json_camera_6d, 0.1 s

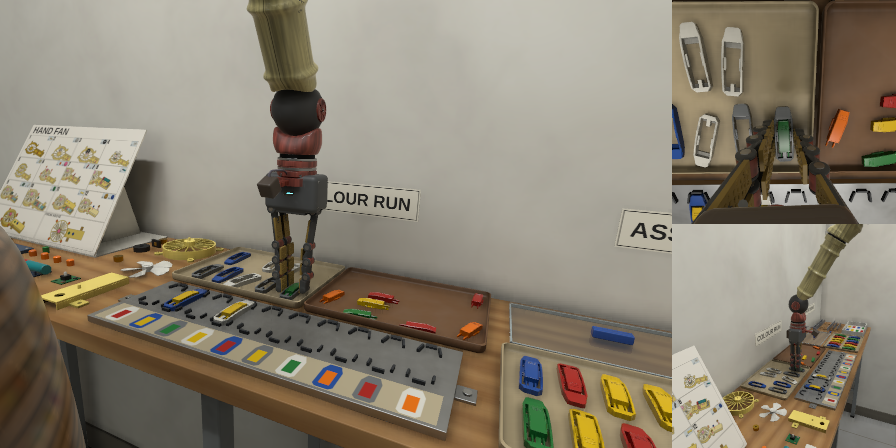R -70 94 648, -4 98 21, 93 12 -35, 23. Base. Camera 267, 4 -97 -22
{"arm": {"position": [-0.070, 0.094, 0.648], "rotation": [0.366, -0.185, 0.912, 0.929, 0.118, -0.350], "gripper": 0.023}, "base": [0.000, 0.000, 0.000]}

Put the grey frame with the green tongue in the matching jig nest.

{"arm": {"position": [-0.070, 0.094, 0.648], "rotation": [0.366, -0.184, 0.912, 0.929, 0.117, -0.350], "gripper": 0.013}, "base": [0.000, 0.000, 0.000]}
